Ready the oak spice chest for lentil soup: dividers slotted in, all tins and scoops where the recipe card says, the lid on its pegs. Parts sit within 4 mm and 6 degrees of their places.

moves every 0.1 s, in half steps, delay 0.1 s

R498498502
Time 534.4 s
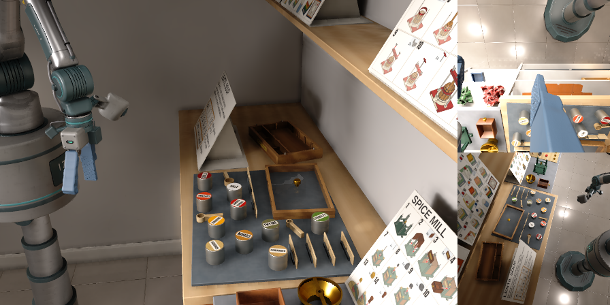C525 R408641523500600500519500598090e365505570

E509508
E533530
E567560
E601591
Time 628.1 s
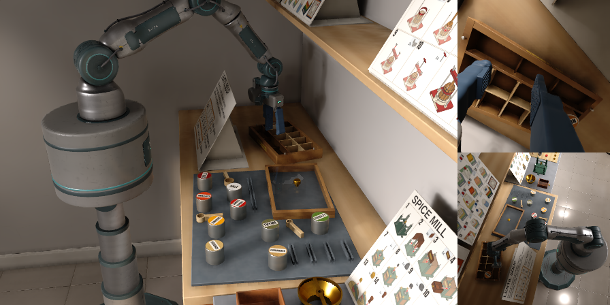C525 R537684693501600501447500585062e476550666

R494504362
R494504362
R495504360
R494502362
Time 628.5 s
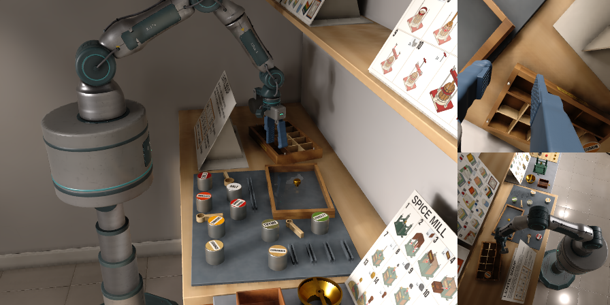C525 R536686665500600501447500585062e479545650

R491504363
R491502363
R491502363
R488500363
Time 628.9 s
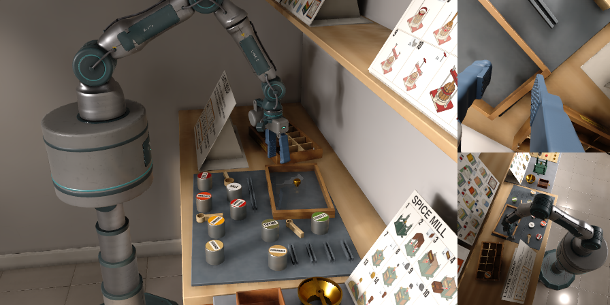C525 R535687637500600501447500585062e480543633

R487500365
R486500364
R486500364
R483500365
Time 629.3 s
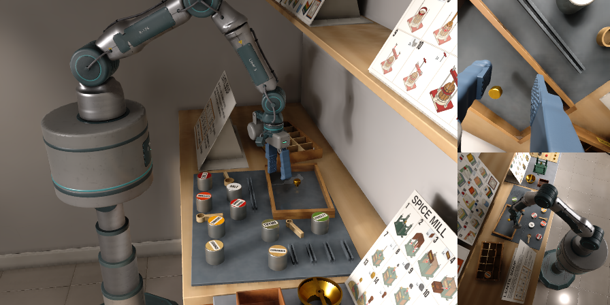C525 R533688608500600501447500585062e480543615

R482498366500498500500
R482500366
R483500366
R483500366
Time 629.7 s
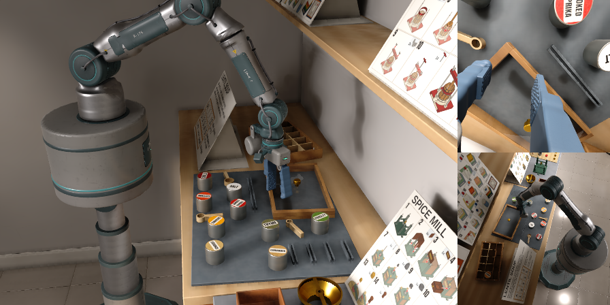C525 R529688580500600502446499584062e477545598

R482498368
R482498368
R483498366
R483498366
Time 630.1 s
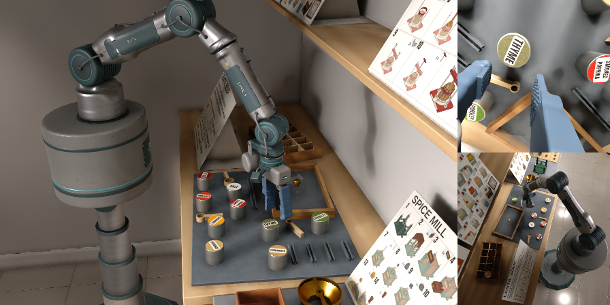C525 R526688553500600501446499584062e472551582

R484498369
R483498378
R486498403
R491498433
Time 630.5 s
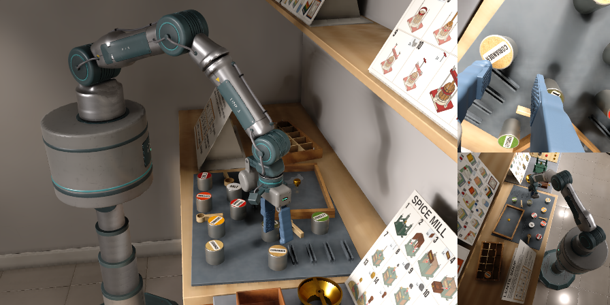C525 R523689526500600502446499584062e467560568

R494498468
R496498491
hold
hold
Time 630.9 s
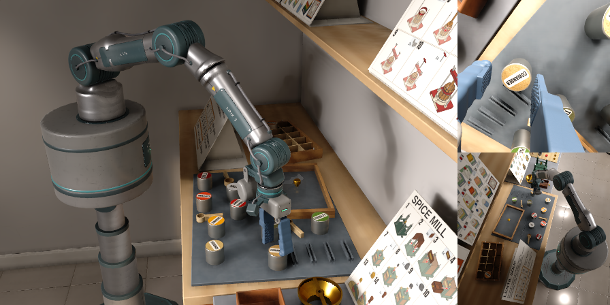C525 R522689516500600501446499584062e465564564

hold
R498496503
R498496506
R497496508
hold
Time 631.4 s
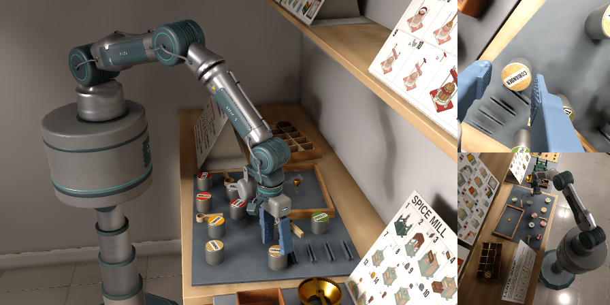C525 R522689517500600500446500584062e465564564

hold
hold
R497504501
R497512501
R497520501
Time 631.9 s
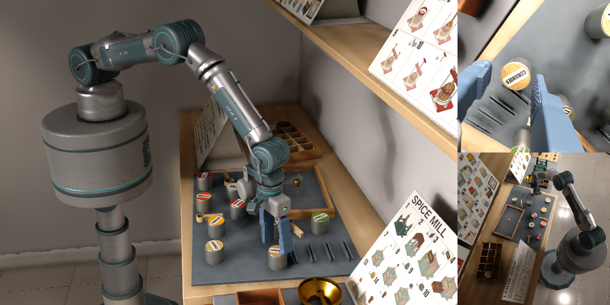C525 R522689517500600500446500584062e466564565

R498524499
R498522499
R500516500498500499460
R500508500498500499460
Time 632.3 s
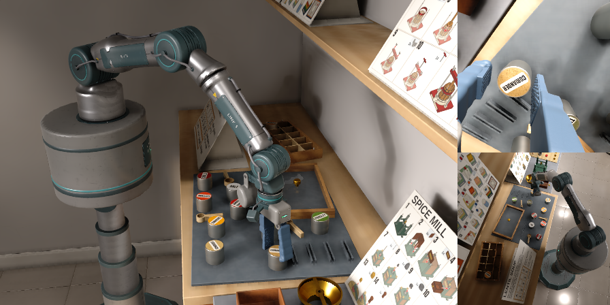C525 R522694516500600501446499584062e466568564

R499504502500500500460
hold
R496498502500500500490
R496498502500500500490
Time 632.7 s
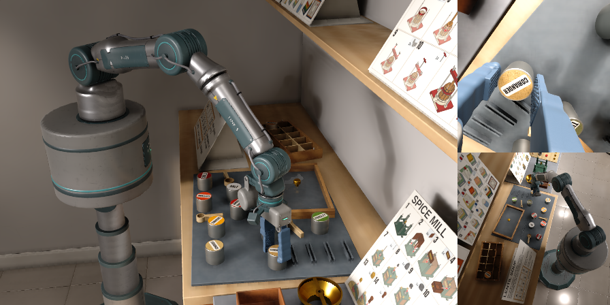C525 R523696516500600500446500584050e467569563

R496498502500500500490
hold
hold
hold
R500470504
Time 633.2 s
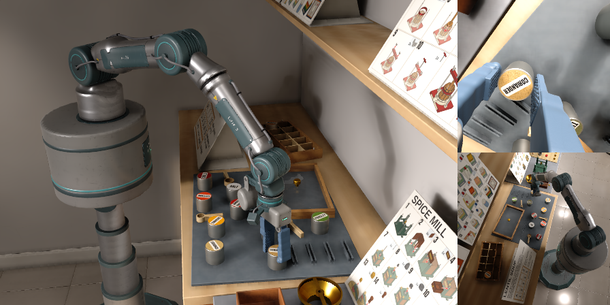C525 R522696516500600500446500584050e467569563

R499440513
R504416543500496500500
R507418578500494500500
R514442611500490500500
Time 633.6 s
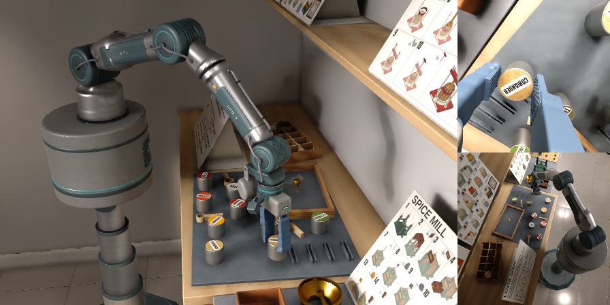C525 R523687519500600500446500584049e466560566

R516472628500488500500
R515492637502488501500
R517496636502488501500
R517496636502488501500
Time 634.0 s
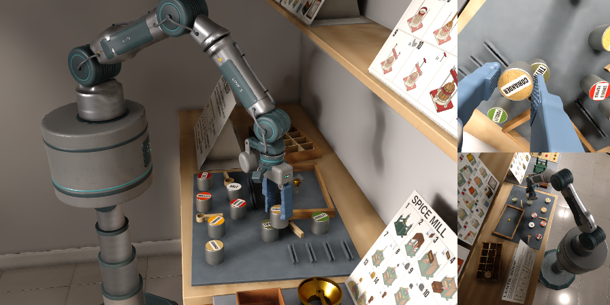C525 R526679543500600500440501580049e469547580

R516498638502488501500
R516498638501488498500
R516498635501488498500
R515498635503488500500
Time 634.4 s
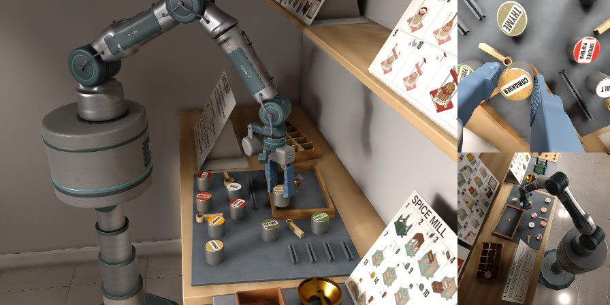C525 R530679571500600500433500574050e473541595

R517498637501488501500
R517498637500488500500
R515500636501488499500
R517500635501488499500
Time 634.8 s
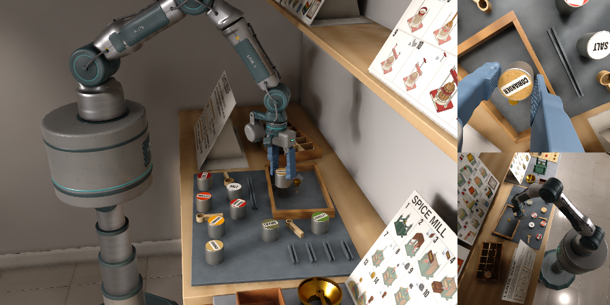C525 R534680599500600499427500568049e477539611

R517500635503488500500
R517498636503488500500
R515498635502488499500
R517498634502488499500
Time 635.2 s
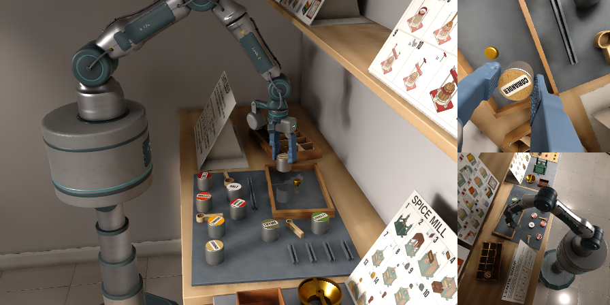C525 R538680626499600500421500562049e479540627

R517500635500488500500
R518500635502488499500
R517500634502486499500
R516498630502488499500
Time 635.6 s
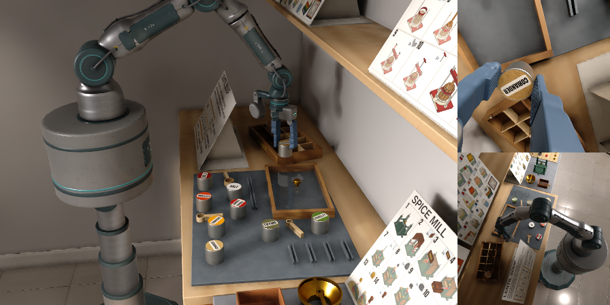C525 R541681654499600499416500555049e480544643

R515500623502490499500
R513498597502492499500
R507498565502492499500
R504496532
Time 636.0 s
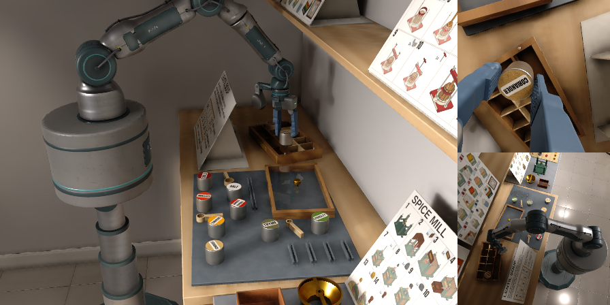C525 R545681679500600499412500548050e479550657

hold
hold
hold
hold
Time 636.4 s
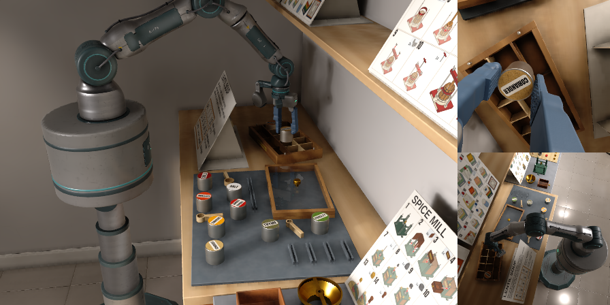C525 R546681683500600500411500547049e479551659

hold
R497498495
hold
R497496495
hold
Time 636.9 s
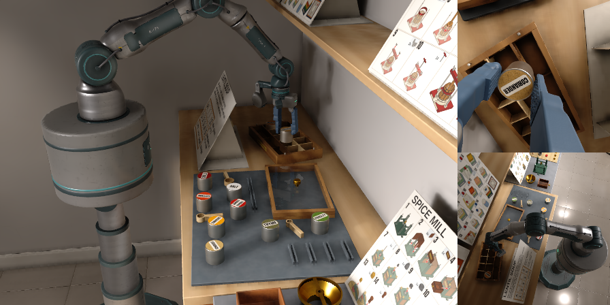C525 R545681683500600500411500546049e479551659

hold
hold
B500507500
B499521501
B498538501
